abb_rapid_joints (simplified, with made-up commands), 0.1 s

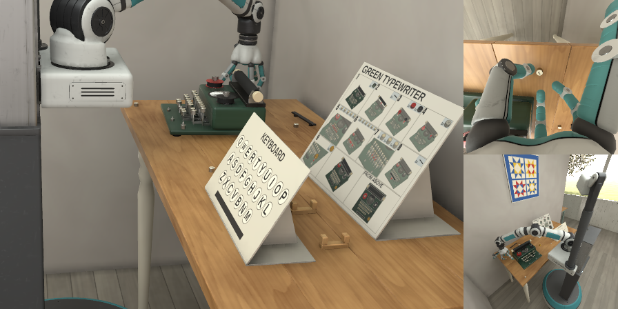R joints -41 66 50 0 64 93, 606 473 48, 0 0 -100, 62 -79 0, 44, tips 0 -30 147, 113 -36 129, 17 24 147, -18 25 147, -112 -36 130. Torso joints 669. Base. Camera -42 -1616 580, 27 91 -33, 96 -26 7
MoveAbsJ [-40.8,66.1,49.7,0.2,64.2,92.7], v10, fine, tool0;
g_MoveTo 44.3;
Set_thumb [0.0,-30.1,146.9];
Set_index [113.1,-36.5,128.7];
Set_middle [17.5,24.4,146.5];
Set_ring [-17.8,24.7,146.7];
Set_little [-111.8,-36.2,130.2];
Set_torso [668.7];
Set_base [0.0,0.0,0.0];

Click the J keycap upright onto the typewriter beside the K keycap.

MoveAbsJ [-40.8,67.4,49.5,0.1,62.8,92.9], v150, fine, tool0;
Set_thumb [0.0,-29.5,146.9];
Set_index [112.5,-36.5,128.9];
Set_middle [17.3,24.0,146.5];
Set_ring [-17.3,24.2,146.8];
Set_little [-112.3,-36.4,129.9];
